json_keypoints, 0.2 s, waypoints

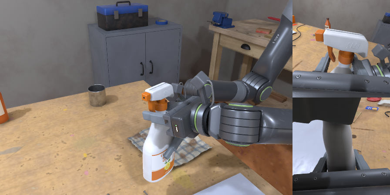R 687 -177 938, 81 30 -51, 35 -94 -1, 56. L 691 -183 1054, 32 -91 -26, -94 -34 2, 51. Camera 943 256 1363, -40 -78 -47, -89 46 0
{"right": {"points": [589.9, -213.8, 999.1, 673.5, -141.9, 938.5, 699.8, -213.0, 937.8]}, "left": {"points": [652.5, -74.1, 1085.7, 658.1, -195.2, 1055.1, 724.4, -171.2, 1053.3]}}

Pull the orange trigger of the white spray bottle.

{"right": {"points": [586.7, -213.5, 999.4, 671.5, -144.6, 938.0, 695.9, -212.2, 938.0]}, "left": {"points": [653.9, -72.5, 1085.8, 649.7, -197.4, 1055.1, 736.9, -166.0, 1055.4]}}
